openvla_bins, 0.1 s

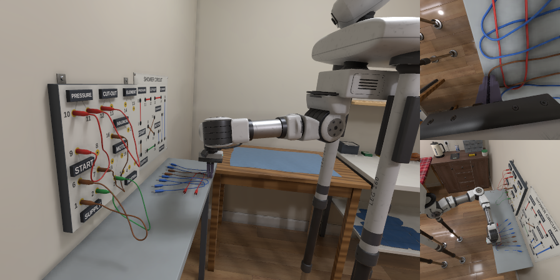R 0 170 1123, -4 97 24, -99 -7 12, 3. Base. Camera 1247, 6 -97 -24

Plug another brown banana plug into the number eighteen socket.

126 118 127 128 128 128 12 128 128 128
